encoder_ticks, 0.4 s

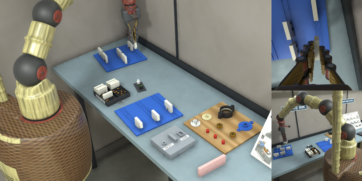R joints -13 43 19 61 0 56 -49, 762 173 116, 1 0 -100, 88 -47 1, 11. Torso joints 250. Base. Camera -620 -1279 1171, 56 60 -57, 68 -73 -9
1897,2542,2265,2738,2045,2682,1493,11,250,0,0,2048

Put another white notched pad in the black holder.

1921,2366,2341,2929,2047,2596,1730,7,250,0,0,2048
